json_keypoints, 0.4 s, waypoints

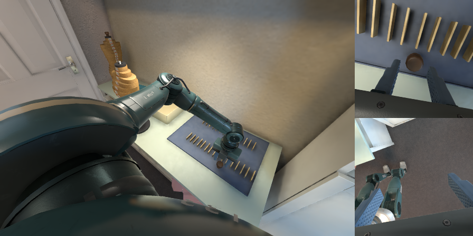R 301 -358 459, 0 0 -100, 0 -100 0, 110. L 470 149 63, -1 1 -100, 12 -99 -1, 46. Base. Head 46 42. Camera 87 60 642, 52 53 -67, 72 -69 0
{"right": {"points": [300.6, -357.9, 579.5, 300.6, -293.1, 459.4, 300.5, -423.1, 459.6]}, "left": {"points": [471.0, 147.8, 182.7, 473.9, 116.3, 62.3, 465.9, 181.8, 63.1]}, "base": [0.0, 0.0, 0.000], "head": [0.803, 0.733]}

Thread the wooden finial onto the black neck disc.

{"left": {"points": [471.6, 146.4, 148.2, 474.5, 115.0, 27.8, 466.4, 180.5, 28.6]}}
